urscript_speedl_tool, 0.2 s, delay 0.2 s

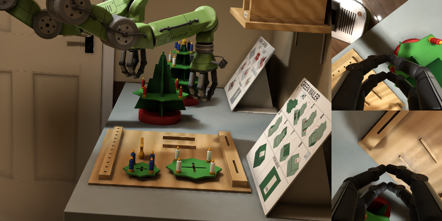R 147 428 1778, 4 100 1, -66 4 -75, 0, tips 18 -7 146, 18 6 146, -18 7 146, -18 -6 146. L -97 397 1941, 1 100 0, 61 -1 80, 0, tips 18 8 146, 18 -5 146, -18 -6 146, -18 7 146. Base. Camera 578, 1 26 97, 100 -6 0

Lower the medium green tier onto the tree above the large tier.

speedl(in_tool([0.011, 0.008, 0.000, 0.00, 0.00, 0.00]), a=5) # right
rq_move(255) # right
set_thumb([0.000, 0.000, 0.000]) # right
set_index([0.000, 0.000, 0.000]) # right
set_middle([0.000, 0.000, 0.000]) # right
set_ring([0.000, 0.000, 0.000]) # right
speedl(in_tool([-0.011, -0.009, -0.003, 0.00, 0.00, 0.00]), a=5) # left
rq_move(255) # left
set_thumb([0.000, 0.000, 0.000]) # left
set_index([0.000, 0.000, 0.000]) # left
set_middle([0.000, 0.000, 0.000]) # left
set_ring([0.000, 0.006, 0.003]) # left
set_base([-0.104, -0.195, -0.27])
